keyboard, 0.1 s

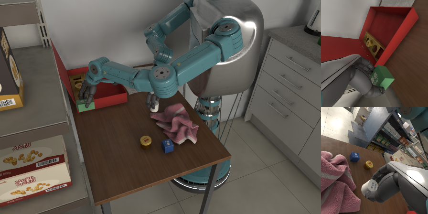R 2 710 893, 0 100 0, -42 0 -91, 32, tips 15 22 124, 21 69 126, 4 70 125. L -310 710 888, -27 89 -36, 50 -19 -85, 45, tips 14 -16 125, 21 -75 125, 4 -76 125. Base. Camera 827, 3 63 77, 100 -4 0

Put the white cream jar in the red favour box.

R> x15 L> x15 B 6 -16 -2.1
